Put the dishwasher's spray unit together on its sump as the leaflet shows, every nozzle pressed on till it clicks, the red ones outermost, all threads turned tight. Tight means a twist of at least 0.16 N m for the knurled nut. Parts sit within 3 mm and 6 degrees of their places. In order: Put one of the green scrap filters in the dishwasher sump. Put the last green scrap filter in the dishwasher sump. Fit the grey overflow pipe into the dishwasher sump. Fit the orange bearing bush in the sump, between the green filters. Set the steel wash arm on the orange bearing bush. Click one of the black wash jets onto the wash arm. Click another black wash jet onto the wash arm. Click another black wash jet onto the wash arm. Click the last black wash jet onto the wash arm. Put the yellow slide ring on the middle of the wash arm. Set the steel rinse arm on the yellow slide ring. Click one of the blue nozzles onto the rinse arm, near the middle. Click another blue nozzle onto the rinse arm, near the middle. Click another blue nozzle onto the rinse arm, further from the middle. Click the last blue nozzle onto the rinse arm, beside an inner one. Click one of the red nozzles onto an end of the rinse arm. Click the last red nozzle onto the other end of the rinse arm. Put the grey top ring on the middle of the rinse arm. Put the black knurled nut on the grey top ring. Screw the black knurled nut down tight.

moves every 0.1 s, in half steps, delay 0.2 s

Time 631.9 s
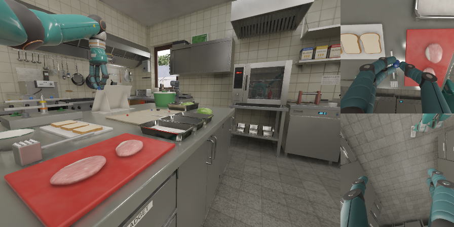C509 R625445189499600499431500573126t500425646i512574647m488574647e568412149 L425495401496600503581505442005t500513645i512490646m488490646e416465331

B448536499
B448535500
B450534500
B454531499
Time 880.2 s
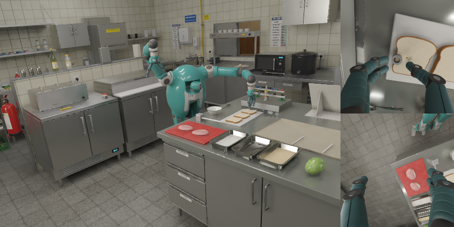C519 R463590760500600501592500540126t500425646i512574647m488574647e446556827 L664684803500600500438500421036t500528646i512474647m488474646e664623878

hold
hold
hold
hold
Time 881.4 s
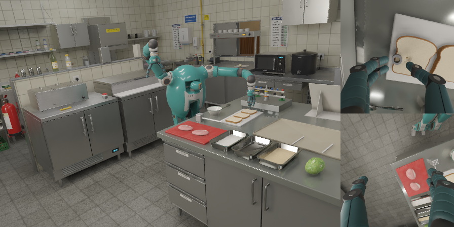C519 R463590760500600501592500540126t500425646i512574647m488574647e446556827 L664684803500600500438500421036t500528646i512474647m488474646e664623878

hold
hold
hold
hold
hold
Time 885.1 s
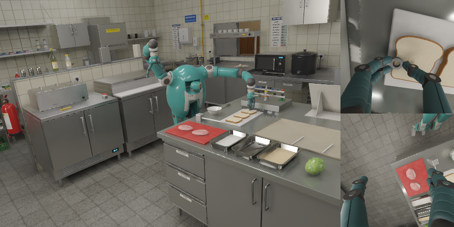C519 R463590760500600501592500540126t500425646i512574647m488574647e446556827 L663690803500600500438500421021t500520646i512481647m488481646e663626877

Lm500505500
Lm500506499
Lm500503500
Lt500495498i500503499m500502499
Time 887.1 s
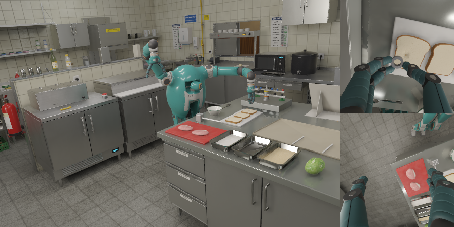C519 R463590760500600501592500540126t500425646i512574647m488574647e446556827 L663676803500600500438500421018t500519645i512481647m488487646e664620878

hold
hold
Lt500495498
hold
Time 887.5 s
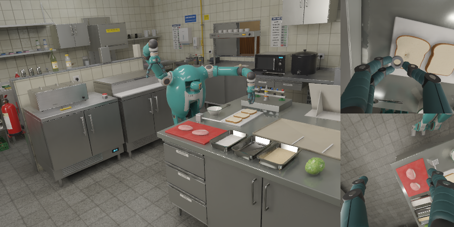C519 R463590760500600501592500540126t500425646i512574647m488574647e446556827 L663676803500600500438500421018t500519645i512481647m488487646e664620878

hold
L507478508
L517456517
L534440532499500498500
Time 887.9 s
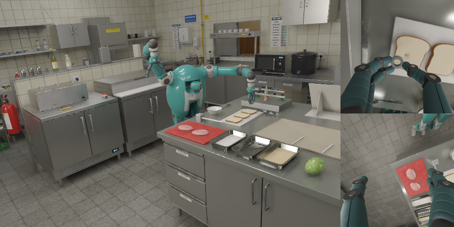C519 R463590760500600501592500540126t500425646i512574647m488574647e446556827 L663676804500600500438500421017t500519645i512481647m488487646e664620878

L550438545499500496500
L560438554
L561440557499500498500
L564446559
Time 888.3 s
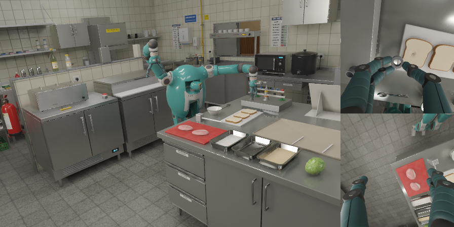C519 R463590760500600501592500540126t500425646i512574647m488574647e446556827 L672663811502600499438500421017t500519645i512481647m488487646e666614884

L564448559499500496500
L567452560
L567454561501500497500
L568458563501500497500
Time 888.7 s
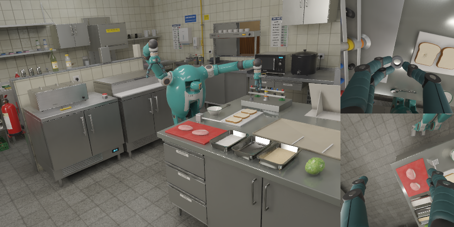C519 R463590759500600501592500540126t500425646i512574647m488574647e446556827 L686651824503600498438500421017t500519645i512481647m488487646e668608895

L568462563500500496500
L568472563499500496500
L567482561
L553500548499500498500
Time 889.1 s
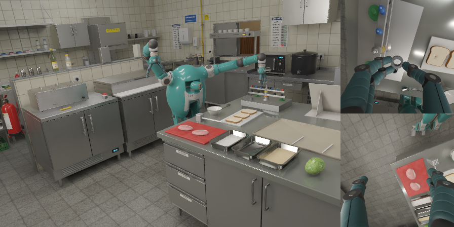C519 R463590760500600501592500540126t500425646i512574647m488574647e446556827 L701643837506600498438502421017t500519645i512481647m488487646e668603904

L533514530
L516514513501500497500
Li500506498m500502500
hold
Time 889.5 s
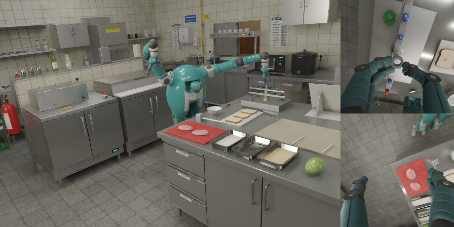C519 R463590760500600501592500540126t500425646i512574647m488574647e446556827 L710643846506600497438502421017t500519645i512481647m488487646e668602909

hold
hold
hold
hold
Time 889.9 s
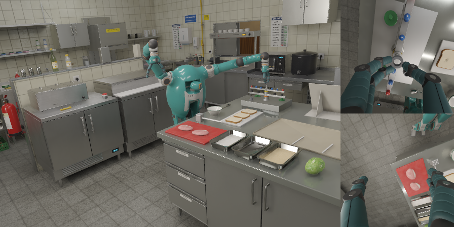C519 R463590760500600501592500540126t500425646i512574647m488574647e446556827 L711643846507600497438502421017t500519645i512481647m488487646e668602909

hold
hold
hold
hold
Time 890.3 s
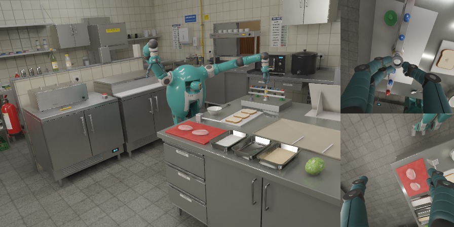C519 R463590760500600501592500540126t500425646i512574647m488574647e446556827 L711643846507600497438502421017t500519645i512481647m488487646e668602909

hold
hold
hold
hold
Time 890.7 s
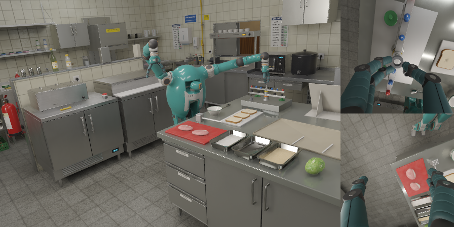C519 R463590760500600501592500540126t500425646i512574647m488574647e446556827 L711643846507600497438502421017t500519645i512481647m488487646e668602909

hold
hold
hold
hold
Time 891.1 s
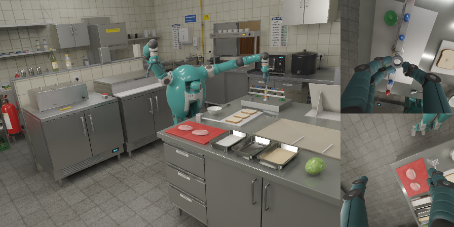C519 R463590760500600501592500540126t500425646i512574647m488574647e446556827 L711643846507600497438502421017t500519645i512481647m488487646e668602909

hold
hold
hold
hold
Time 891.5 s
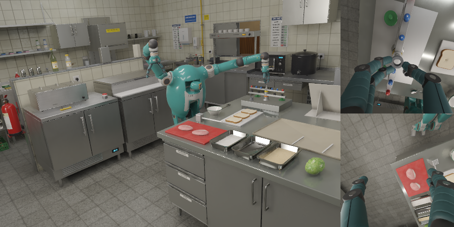C519 R463590760500600501592500540126t500425646i512574647m488574647e446556827 L711643846507600497438502421017t500519645i512481647m488487646e668602909

hold
hold
hold
hold
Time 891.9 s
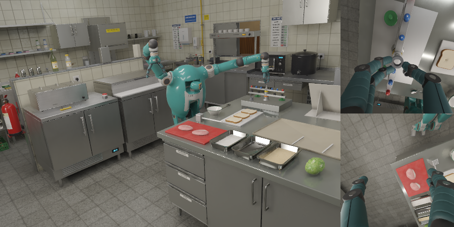C519 R463590760500600501592500540126t500425646i512574647m488574647e446556827 L711643846507600497438502421017t500519645i512481647m488487646e668602909

hold
hold
hold
hold
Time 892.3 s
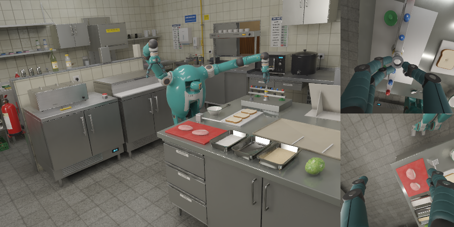C519 R463590760500600501592500540126t500425646i512574647m488574647e446556827 L711643846507600497438502421017t500518645i512481647m488488646e668602909

hold
hold
L500518500
L500532500502500499500
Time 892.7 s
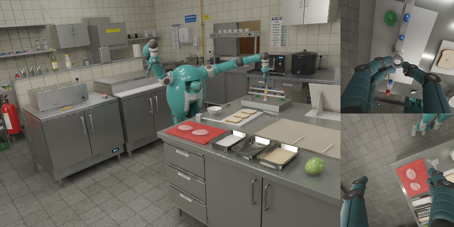C519 R463590760500600501592500540126t500425646i512574647m488574647e446556827 L711643846507600497438502421016t500518645i512482647m488488646e668602909

L501530502
L500518500
L500512500
L500510500
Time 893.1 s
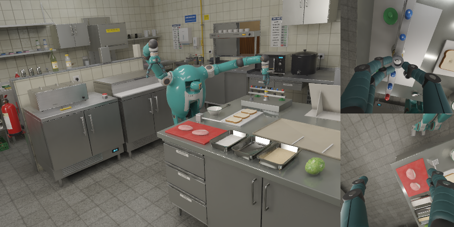C519 R463590760500600501592500540126t500425646i512574647m488574647e446556827 L711648846507600498438503421016t500518645i512482647m488488646e668603910

L500510500
L500512500
L500512500
L500510500
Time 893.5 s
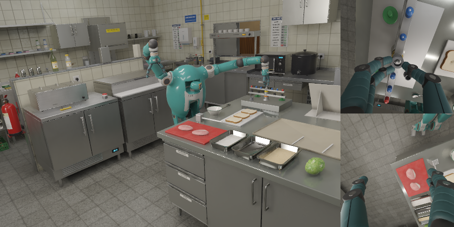C519 R463590760500600501592500540126t500425646i512574647m488574647e446556827 L711651846507600498438503421016t500518645i512482646m488488646e668604910

L500506500
hold
hold
hold
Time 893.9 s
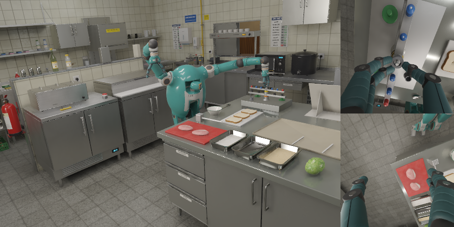C519 R463590760500600501592500540126t500425646i512574647m488574647e446556827 L711653847507600498438503421016t500518645i512482647m488488646e668604911

hold
hold
L500504500
L500508500
L500508500
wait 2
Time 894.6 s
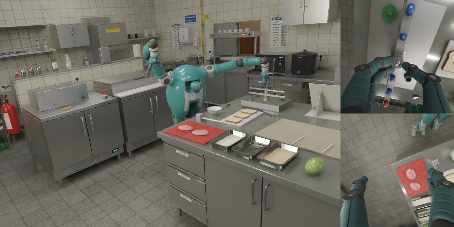C519 R463590760500600501592500540126t500425646i512574647m488574647e446556827 L711653847507600498438503421017t500519645i512482647m488488646e668605911

hold
Lt500498499i500503499
Lt500499500i500501500m500501500
Lt500501500i500499500m500498500
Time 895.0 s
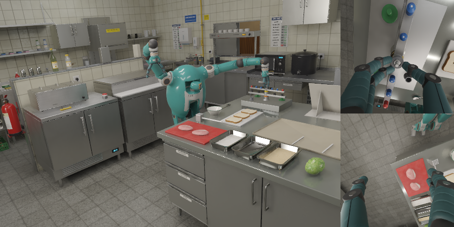C519 R463590760500600501592500540126t500425646i512574647m488574647e446556827 L711654847507600498438503421017t500519645i512482647m488488646e668605911

Lt500502500i500497500m500497500
Lt500504500i500496500m500495500
Lt500508500i500492500m500488500
Lt500506500i500495500m500489500
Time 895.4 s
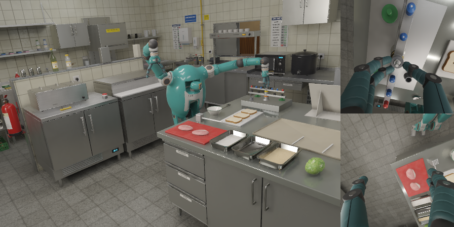C519 R463590760500600501592500540126t500425646i512574647m488574647e446556827 L711654847507600498438503421020t500521645i512480647m488486647e668605911

Lm500491500
hold
hold
hold
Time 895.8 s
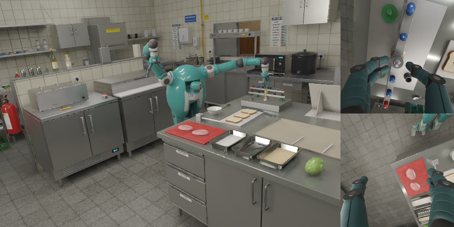C519 R463590760500600501592500540126t500425646i512574647m488574647e446556827 L711654847507600498438503421035t500527645i512474647m488475647e668605911

hold
L500490500t500506500i500494500m500494500
L500478500
L500462500
L498452501
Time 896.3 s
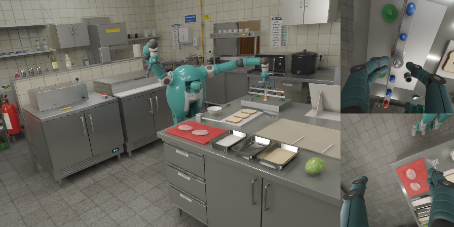C519 R463590760500600501592500540126t500425646i512574647m488574647e446556827 L711653847507600498438503421038t500528645i512473647m488473647e668605911

L498452501
L500462500
L502480499
hold
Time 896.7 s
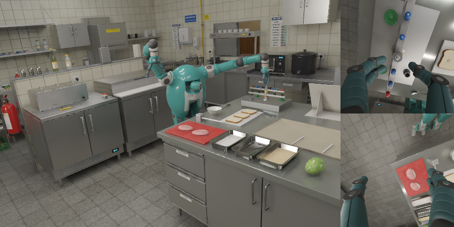C519 R463590760500600501592500540126t500425646i512574647m488574647e446556827 L711645847507600498438503421048t500533645i512468647m488468647e668602909

L500500500
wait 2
B500499500
B501497500
B501495500
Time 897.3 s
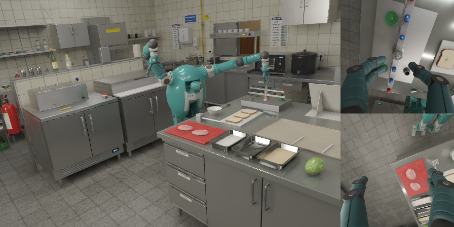C519 R463590760500600501592500540126t500425646i512574647m488574647e446556827 L711641847508600498438503421048t500533645i512468647m488468647e668602909

B502493500
B502492500
B502490500
B503488500
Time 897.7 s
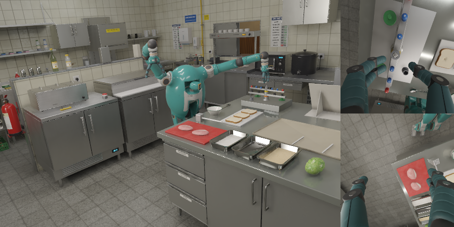C519 R461590758500600501592500540126t500425646i512574647m488574647e444556826 L709641845507600498438503421048t500533645i512468647m488468647e666602907

B504486500
B504484500
B504482500
B504481501
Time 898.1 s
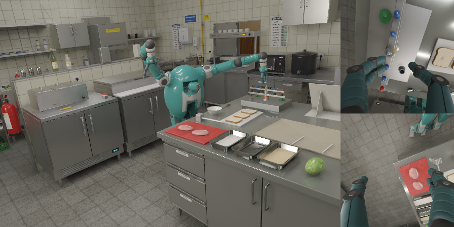C519 R457590755500600501592500540126t500425646i512574647m488574647e440556823 L705642842507600498438503421048t500533645i512468647m488468647e662602904

B505479501
B505478500
B506476500
B506474500
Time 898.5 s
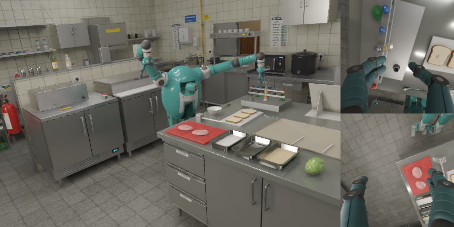C519 R451590750500600501592500540126t500425646i512574647m488574647e433556818 L699641838507600498439503421048t500533645i512468647m488468647e655602899

B507472500
B507471500
B507471500
B507469501
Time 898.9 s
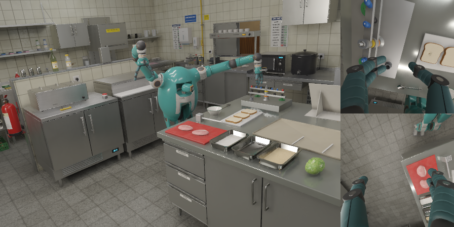C519 R441590742500600501592500540126t500425646i512574647m488574647e424556811 L688641830507600498439503421048t500533645i512468647m488468647e646602892

B508468501
B508466500
B508465500
B509464500
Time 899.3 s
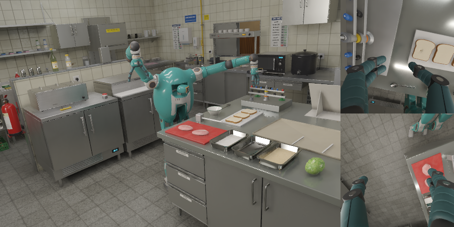C519 R430590734500600501592500540126t500425646i512574647m488574647e413556802 L677641822507600498439503421048t500533645i512468647m488468647e635602885

B509464500
B509463500
B509462501
B509461501
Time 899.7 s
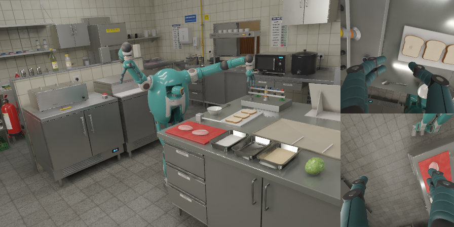C519 R417590724500600501592500540126t500425646i512574647m488574647e401556793 L664642812507600498439503421048t500533645i512468647m488468647e623602875

B509460500
B510460500
B510460501
B510460501
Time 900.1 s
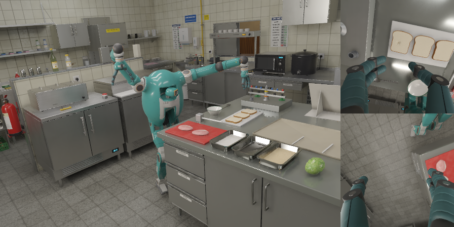C519 R405590715500600501592500540126t500425646i512574647m488574647e387556782 L652642803507600498439503421048t500533645i512468647m488468647e609602865

B510459500
B509459500
B509459500
B510459500
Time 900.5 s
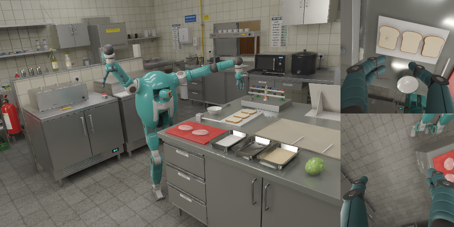C519 R389590702500600501592500540126t500425646i512574647m488574647e373556771 L636642791507600498439503421048t500533645i512468647m488468647e594602854

B510459501
B510459501
B510460500
B510460500
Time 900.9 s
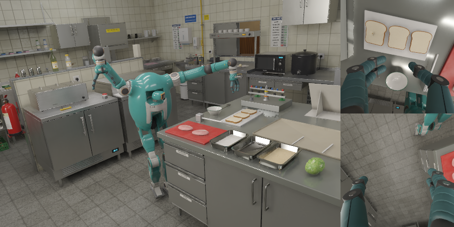C519 R375590691500600501592500540126t500425646i512574647m488574647e358556760 L621642780507600498439503421048t500533645i512468647m488468647e580602843

B509460501
B509461501
B509462500
B509462500
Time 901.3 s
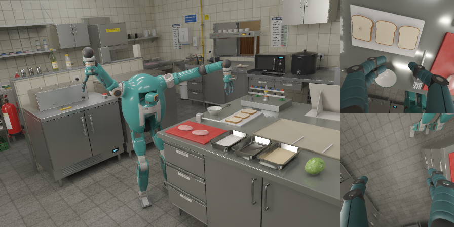C519 R361590680500600501591500540126t500425646i512574647m488574647e344556749 L607642769507600498439503421048t500533645i512468647m488468647e565602832

B509463500
B509464500
B508465500
B508466501
